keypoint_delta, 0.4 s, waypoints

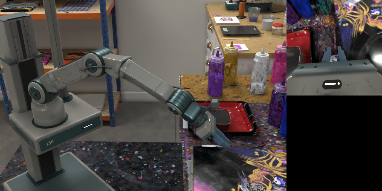R 265 709 983, 72 68 -14, -19 0 -98, 22. Camera 1541, -1 46 89, 100 3 0

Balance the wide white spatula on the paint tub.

R506514497498497480506498523
